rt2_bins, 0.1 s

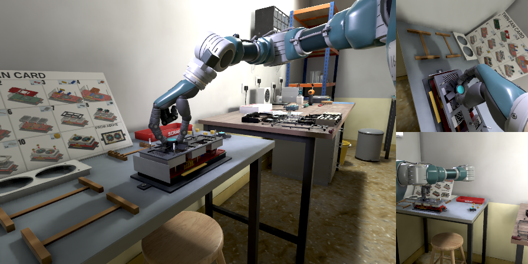R 495 -5 90, 1 1 -100, 87 50 1, 22, tips 15 28 124, 23 64 125, 6 65 124, -10 43 56, -22 42 51. Base. Camera 202 399 213, 47 -86 -22, -88 -48 -3

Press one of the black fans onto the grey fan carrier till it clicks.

0 128 127 134 128 128 128 235 128 123 129 128 130 128 128 130 129 128 128 128 128 128 128 128 128 128
